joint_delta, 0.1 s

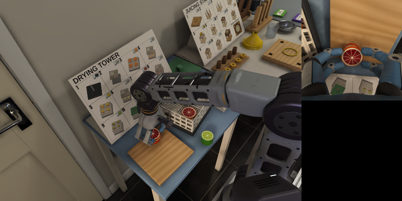R joints -14 -3 114 0 69 -85, 671 96 839, 0 0 -100, -16 99 0, 39, tips 18 -27 131, 18 28 131, -18 29 131, -18 -27 131. Torso joints 79. Camera 301 393 1538, 52 -44 -73, -71 -70 -9

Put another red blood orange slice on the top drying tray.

R505490462500548496484t500505499i500495498m500495498r500504499
